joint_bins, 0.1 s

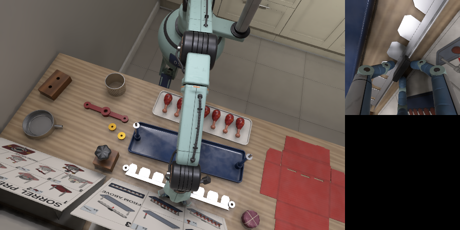R joints -10 61 45 -1 67 13, 659 116 22, -1 0 -100, 100 -5 -1, 40, tips 0 -28 147, 24 14 146, -24 14 147. Torso joints 280. Base. Camera 826 71 910, -46 -5 -89, -27 96 9

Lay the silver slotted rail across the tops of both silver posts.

128 128 128 128 128 128 58 128 133 128 124 126 128 132 126 128 128 128 128 128
